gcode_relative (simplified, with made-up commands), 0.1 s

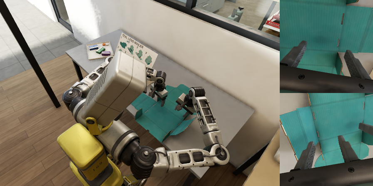R 466 -150 967, 1 25 -97, -3 97 25, 50. L 492 33 896, 0 0 -100, 19 98 0, 83. Base. Camera -140 -371 1791, 50 45 -74, 67 -74 0

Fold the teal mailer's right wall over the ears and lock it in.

T1 G91 G1 X-8.8 Y5.0 Z-2.1 A-1.7 B-1.0 C3.9 S50.3
T2 G91 G1 X5.5 Y2.2 Z2.3 A-0.1 B0.0 C-3.5 S85.8
